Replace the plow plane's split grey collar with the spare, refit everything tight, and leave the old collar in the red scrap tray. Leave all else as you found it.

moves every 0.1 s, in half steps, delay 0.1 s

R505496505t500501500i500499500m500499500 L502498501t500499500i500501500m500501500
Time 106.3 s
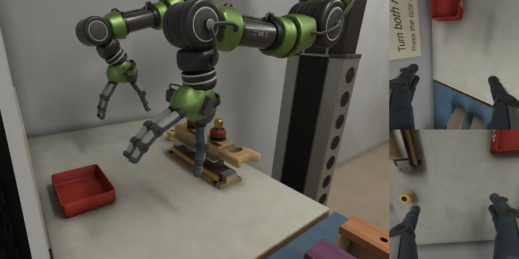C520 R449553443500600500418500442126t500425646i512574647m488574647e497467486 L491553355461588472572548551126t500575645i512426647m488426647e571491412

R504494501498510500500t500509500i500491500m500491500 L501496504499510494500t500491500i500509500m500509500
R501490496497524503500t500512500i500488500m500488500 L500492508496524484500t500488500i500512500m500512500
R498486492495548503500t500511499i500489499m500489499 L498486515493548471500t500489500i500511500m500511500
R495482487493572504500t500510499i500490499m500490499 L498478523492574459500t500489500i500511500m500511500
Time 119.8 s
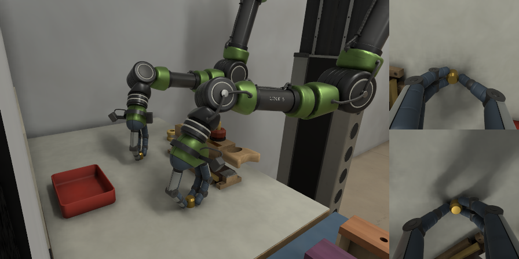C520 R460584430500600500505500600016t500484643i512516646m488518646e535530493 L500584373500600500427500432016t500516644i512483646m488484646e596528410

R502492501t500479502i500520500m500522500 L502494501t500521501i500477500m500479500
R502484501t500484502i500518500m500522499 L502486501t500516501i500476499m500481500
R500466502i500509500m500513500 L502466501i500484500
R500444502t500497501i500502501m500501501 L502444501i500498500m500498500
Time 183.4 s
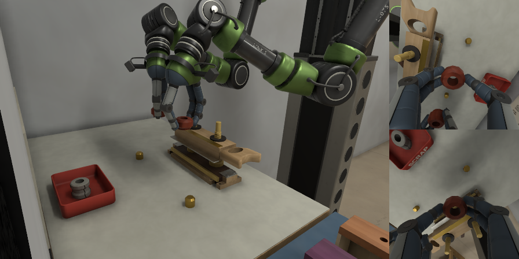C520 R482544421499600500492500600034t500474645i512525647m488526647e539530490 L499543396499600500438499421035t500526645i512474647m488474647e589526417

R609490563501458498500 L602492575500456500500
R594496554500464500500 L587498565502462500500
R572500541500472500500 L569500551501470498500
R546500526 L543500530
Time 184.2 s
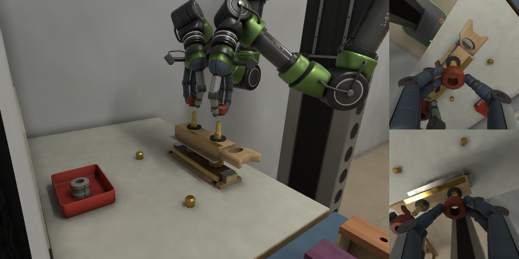C520 R502542433500600500466500594034t500474645i512525647m488526647e549532500 L518542411500600500463500407035t500526645i512474647m488474647e599529421

hold
L504498501
R502500500 L504502501
R502514500 L502514501
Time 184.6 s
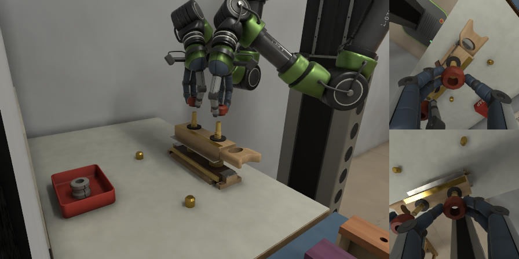C520 R502542433500600500466500594034t500474645i512525647m488526646e549533500 L518542411500600500463500407035t500526645i512474647m488474647e599529421

R504530499 L502530501
R504544501 L502544501
R504550501 L504550501
R502548501500498500500 L504548501
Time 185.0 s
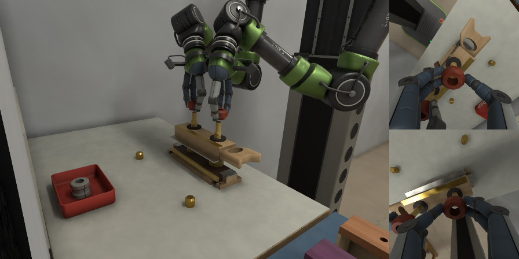C520 R502546433500600500466500594034t500474645i512525647m488526646e551533501 L518546411500600500463500407035t500526645i512474647m488474647e601530421

R502542501500500500500 L504542499
R502530501500508500500 L502530500500508500500
R502520500500516500500 L502520500500516500500
R502510500500528500500 L502510501500528500500
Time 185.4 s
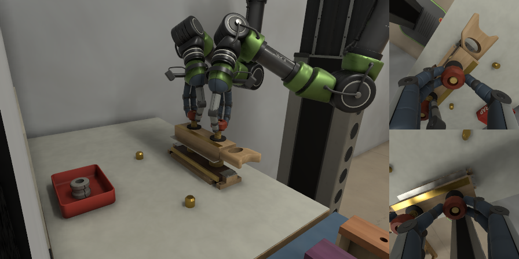C520 R503553433500600500466500594034t500474645i512525647m488526646e554533504 L518553411500600500463500407035t500526645i512474647m488474647e604531421

R502504500500536500500t500509498i500492498m500492498 L502504501500536502500
R504502499498542500500m500491498 L502500501500542502500
R504500499498544500500t500510497i500491498m500490498 L502502501500544502500
R504500499498544500500t500511497i500490498m500489498 L500500502500544500500
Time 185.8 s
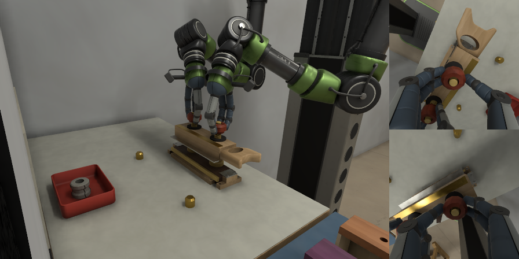C520 R502554433500600500483500599034t500474645i512525646m488526646e556533506 L518554411500600500447500415034t500526645i512475646m488475646e607531420

R504502499500540500500i500489497m500489497 L500500502500540500500
R504500499500528500500 L502500501500528500500
R504500499500516500500
hold
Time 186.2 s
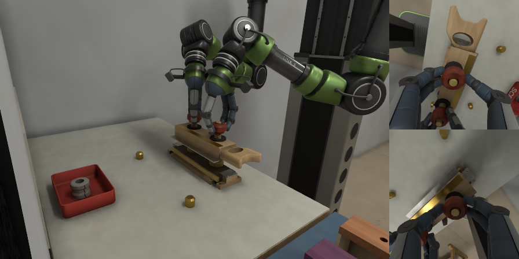C520 R502554433500600500504500600034t500475645i512525646m488526646e558533508 L518554411500600500430500429034t500526645i512475646m488475646e610532420

hold
hold
hold
R504500499500508500500t500506499i500495499m500494499 L502502501500508500500t500494499i500504499m500505499
R504500499500514500500t500499500i500499500m500499500 L502500501500516500500t500501500i500501500m500501500
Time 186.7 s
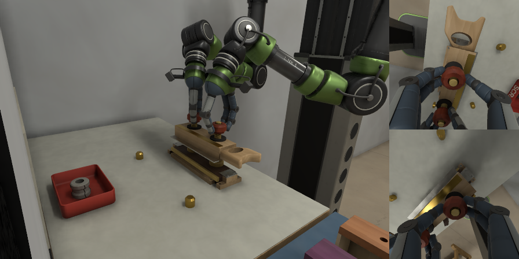C520 R502554433500600500507500600034t500475645i512525646m488526646e558533508 L518554411500600500428500431034t500526645i512475646m488475646e610532420

R504500499500514500500t500498500i500501500m500501500 Lt500501500i500498500m500498500
Rt500497500i500503500m500503500 Lt500502500i500497500m500497500
Rt500497500i500504500m500504500 Lt500503500i500496500m500496500
R500500502t500492500i500508500m500508500 L504500499t500508500i500492500m500492500
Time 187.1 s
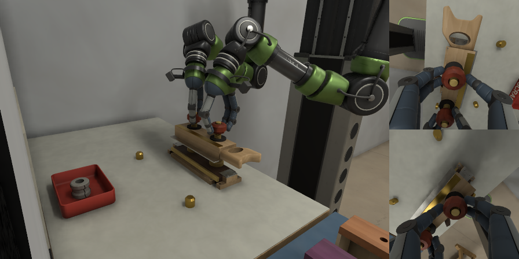C520 R502554433500600500514500599038t500472645i512527647m488528647e558533509 L518554411500600500424500435039t500529645i512474646m488473647e611532420

R492496510500490500500t500487500i500514500m500511500 L518496498500494500500t500514500i500487500m500487500
R479494524500482500500i500511500 L529494499500490500500t500510500
R471496547500482500500i500506500 L521494528500490500500
R468498570 L507498560
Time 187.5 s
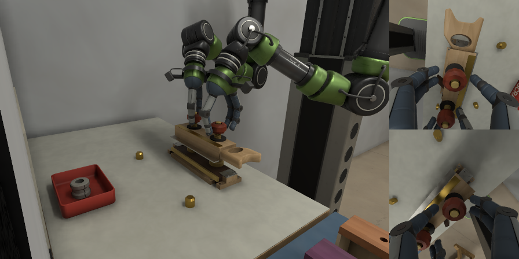C520 R500554435500600500509500600063t500460645i512540647m488539647e558533508 L521554411500600500425500433063t500541645i512461647m488461647e613532420

R488500583 L503500578
R513500585m500501500 L513500577i500499500
R546500567 L544500559
R574500541t500505501 L571500536t500494500
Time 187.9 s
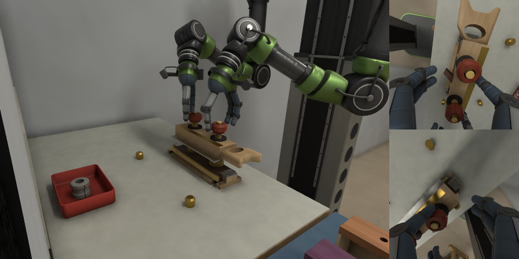C520 R497554445500600500506500600069t500454645i512540647m488540647e562532510 L520554420500600500427500432070t500547645i512460646m488459647e612532421

R586500497 L582500498t500493500
R579502455 L576502458500498500500t500493500
R542502430 L541502426t500496500
R500504426t500494500 L497504416t500500501
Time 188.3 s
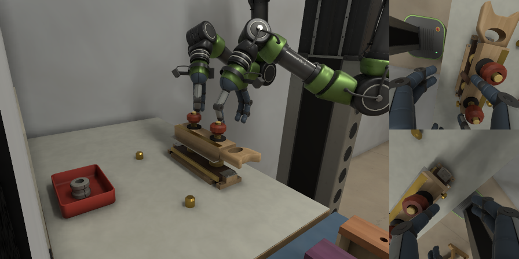C520 R507554450500600499507501600060t500463646i512540647m488541647e570531518 L531553424500600500426500433063t500539645i512459646m488459647e622533420

R455504445t500494500 L458504440t500502500
R432504474 L436504475t500505500
R425502507 L434502517
R439502536 L440500548t500505500
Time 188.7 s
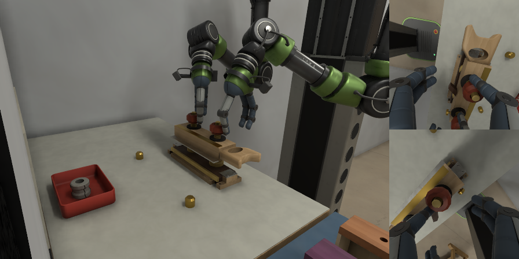C520 R505554439500600500505500600069t500455646i512540647m488541647e563532512 L529554412500600501427501432062t500538645i512459646m488459647e620533419

R470500561t500504500 L466498569t500502500
R506500573t500506499 L498498573t500497500
R544500561t500507499 L540500558t500494500
R575500537t500509499 L571500536t500492500
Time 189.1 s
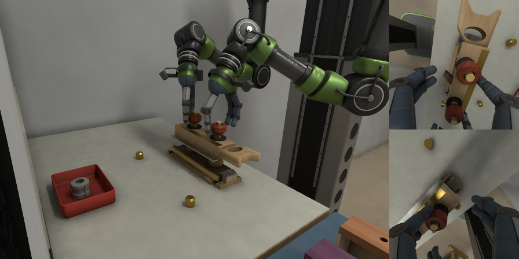C520 R497555446500600500506500600072t500451646i512540647m488541647e563532511 L520555420500600500427500432072t500549645i512459646m488459647e613532421

R588500496t500508500 L582500498t500491500
R584500456 L580500459t500489500
R544502431 L545502425
R502504425t500494501 L499504416
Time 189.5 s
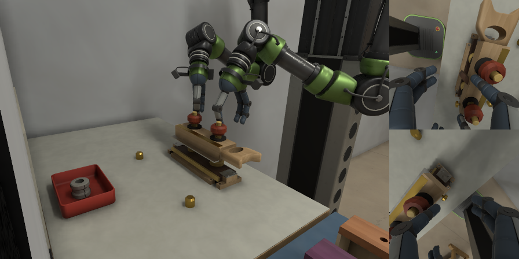C520 R507555450500600499507501600058t500466644i512540647m488541647e570531518 L530554424500600500426500433062t500538645i512459646m488459647e622533420

R457504445t500493501 L458506439t500503501
R429504473t500493501 L436504475t500505500
R423502505t500494500 L432502517t500507500
R435502535 L440500548t500506500
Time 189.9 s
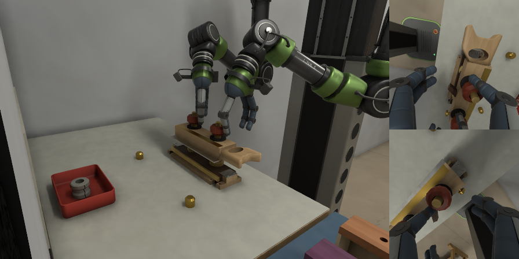C520 R506555439500600500505500600067t500457646i512540647m488541647e563532513 L529555412500600501427500432061t500538645i512459646m488459647e620533419

R470502559 L466498570t500503500
R507500575t500504500 L498498575
R547500562t500506500 L540500558t500495500
R573500537t500509500 L571500536t500493500
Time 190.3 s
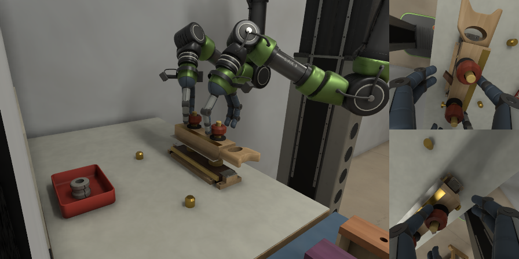C520 R497556446500600500506500600073t500450645i512540647m488541647e563532511 L520555420500600500427500432073t500549645i512459646m488459647e613532421

R589500494t500509500 L582500498t500491500
R585500454t500502500 L580500459t500489500
R546502429 L547502424
R502504425t500494501 L499504416t500500501
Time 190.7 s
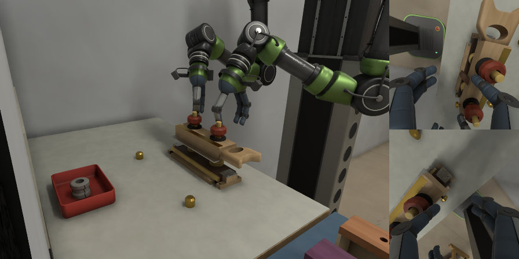C520 R507555450500600499507501600058t500465645i512541647m488541647e570531518 L530555424500600500425500433062t500539645i512459646m488459647e622533420

R455504445t500493501 L458506439t500503501
R429504473t500493501 L435504473t500503500
R423502505t500495500 L432502517t500506500
R437502535 L442500548t500506500
